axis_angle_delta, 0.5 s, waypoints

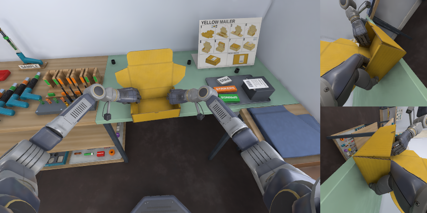R 648 -102 783, 70 5 -72, -10 99 -3, 3, tips 13 33 124, 19 52 125, 4 52 124, -13 52 122, -28 51 110. L 626 123 796, 48 -5 -87, -9 99 -11, 17, tips 15 -33 123, 21 -65 125, 4 -64 126, -13 -62 121, -28 -81 109. Base. Camera 105 -3 1400, 62 -3 -78, -4 -100 0

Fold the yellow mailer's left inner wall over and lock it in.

right position: -0.1 0.1 -1.2; rotation: 0.38 -0.77 0.52 1.8; gripper: 0.0; thumb: 0.5 3.6 -1.7; index: 0.1 -1.8 -0.8; middle: 0.1 -0.8 -0.4; ring: 0.1 -0.4 -0.2; little: 0.2 -0.2 -0.1
left position: 0.2 -0.1 -1.0; rotation: 0.97 0.21 0.16 4.0; gripper: 0.2; thumb: 0.6 -2.6 -1.1; index: -0.1 1.5 -0.5; middle: 0.1 1.4 -0.5; ring: 0.0 0.4 -0.1; little: 0.0 0.3 0.0
base: 0.0 0.0 0.0
